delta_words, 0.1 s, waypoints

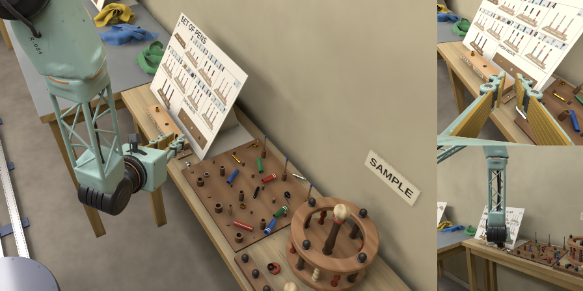R -130 789 805, 33 40 86, 94 -8 -32, 22. Camera 869, 0 71 71, 100 0 0

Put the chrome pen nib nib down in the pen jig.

R right 36 up 14 near 55 tipnear 17 ccw 5 open 1
